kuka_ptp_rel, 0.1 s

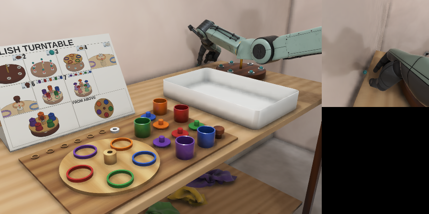R joints 9 63 39 -37 -75 97, 907 -243 837, 47 -5 -88, -9 -100 1, 13, tips 19 34 149, 21 79 150, 7 53 90, -13 48 79. Torso joints 426. Base. Camera -106 1044 1245, 67 -64 -38, -69 -72 -1

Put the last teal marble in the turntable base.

PTP_REL {A1 -0.03, A2 -1.04, A3 2.37, A4 0.18, A5 -1.07, A6 -0.80}
GRIP(12.2)
SET_base({forward 4.5, left 0.0, turn_left -0.01})
